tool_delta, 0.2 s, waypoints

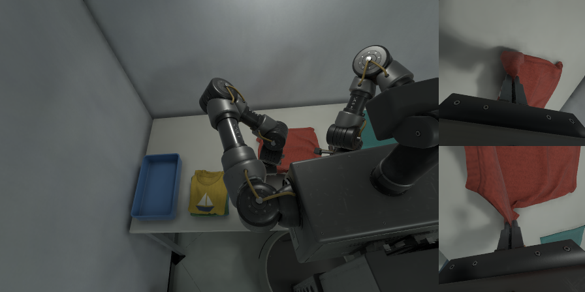R 347 958 503, 1 97 24, 1 -24 97, 2. L 82 957 508, 0 97 25, 1 -25 97, 4. Base. Camera 1074, -12 83 55, 99 14 0

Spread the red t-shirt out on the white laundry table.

R500499500500500500498 L500499500500500500502
